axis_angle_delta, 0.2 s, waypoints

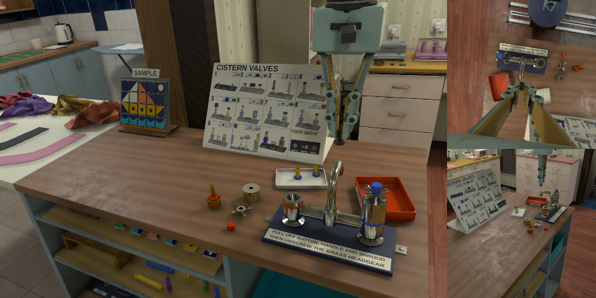R 829 -224 1089, -2 1 -100, 0 100 1, 10. Camera 141 -331 1399, 77 45 -46, 46 -88 -10

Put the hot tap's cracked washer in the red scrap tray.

position: 4.0 -4.0 -1.5; rotation: -0.61 -0.79 -0.04 1.2; gripper: 0.0
